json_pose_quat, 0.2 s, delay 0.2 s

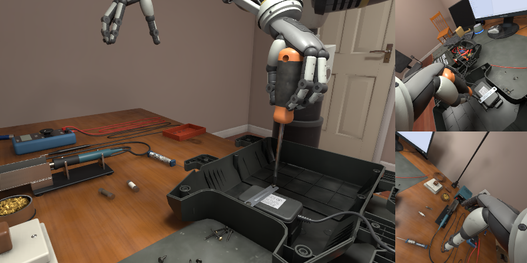R 593 -69 279, 0 0 -100, 100 0 0, 81, tips 13 -10 103, 18 89 104, 3 90 105, -11 90 102, -24 88 86. L 523 240 190, 14 -7 -99, -5 -100 7, 20, tips 12 -22 104, 20 -54 104, 5 -56 103, -9 -36 47, -18 -35 43. Camera 836 427 254, -61 -73 -30, -77 63 1
{"right": {"position": [0.593, -0.069, 0.279], "rotation": [0.000, -0.708, -0.707, 0.000], "gripper": 0.081, "thumb": [0.013, -0.010, 0.103], "index": [0.018, 0.089, 0.104], "middle": [0.003, 0.090, 0.105], "ring": [-0.011, 0.090, 0.102], "little": [-0.024, 0.088, 0.086]}, "left": {"position": [0.523, 0.240, 0.190], "rotation": [0.035, 0.997, -0.025, 0.069], "gripper": 0.020, "thumb": [0.012, -0.022, 0.104], "index": [0.020, -0.054, 0.104], "middle": [0.005, -0.056, 0.103], "ring": [-0.009, -0.036, 0.047], "little": [-0.018, -0.035, 0.043]}}

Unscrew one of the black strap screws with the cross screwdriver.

{"right": {"position": [0.594, -0.069, 0.279]}, "left": {"position": [0.526, 0.239, 0.193], "rotation": [0.042, 0.976, -0.206, 0.063], "gripper": 0.005, "thumb": [0.015, -0.044, 0.097], "index": [0.018, -0.047, 0.103], "middle": [0.005, -0.049, 0.101], "ring": [-0.009, -0.036, 0.046]}}
